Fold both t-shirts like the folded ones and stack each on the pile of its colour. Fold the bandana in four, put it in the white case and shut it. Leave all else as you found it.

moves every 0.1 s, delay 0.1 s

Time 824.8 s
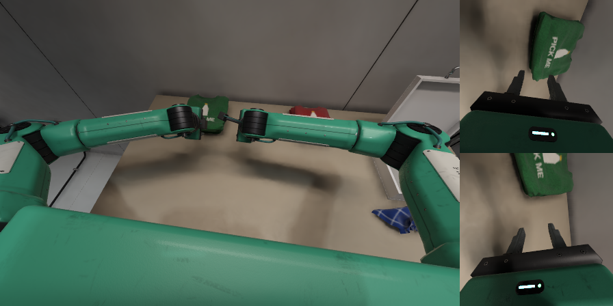C555 R511638373487577563514439578050e607586309 L473638376514578561510438578050e377589315 E508555

B499432500
B499429500
B500428500
B500428500
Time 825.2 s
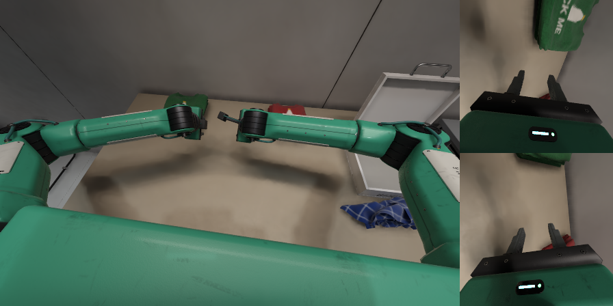C555 R511638373487577563514439578050e606586310 L473638376514578561510438578050e377589315 E508555

B499428500
B499429500
B499431500
B500435500
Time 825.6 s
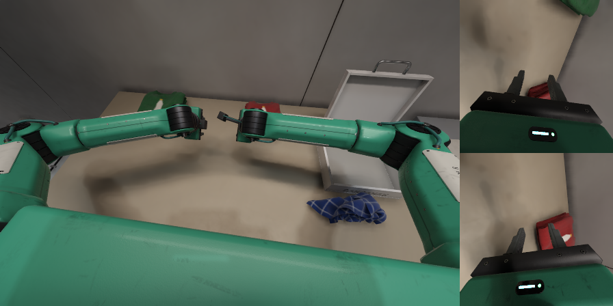C555 R511638373487577563514439578050e606586310 L473638376514578561510438578050e376589315 E508555

B500439500
B500445500
B499451500
B499457500
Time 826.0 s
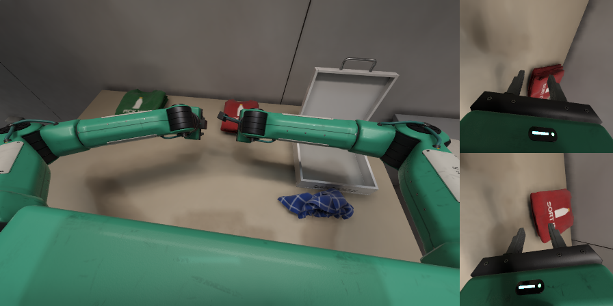C555 R510638373486577563514439578050e605586310 L473638376514578561510438578050e376589315 E508555

B500464500
B500473500
R499500500 B500481499
B500489500
